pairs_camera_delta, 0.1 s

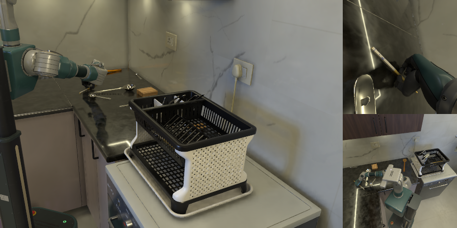R -554 -173 2195, 8 73 68, -93 -20 32, 0, tips 18 35 106, 19 54 107, 7 44 73, -10 40 65, -21 39 58. Base. Camera 761, 4 -91 -41

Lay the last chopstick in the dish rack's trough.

position x=+0 y=+0 z=+0 grip=+1 thumb thumb_x=+1 thumb_y=+5 thumb_z=-1 index index_x=+1 index_y=-4 index_z=-1 middle middle_x=+0 middle_y=+0 middle_z=-3 ring ring_x=+0 ring_y=+0 ring_z=-3 little little_x=+0 little_y=+0 little_z=-2 | base forward=+0 left=+0 turn_left=+0.0
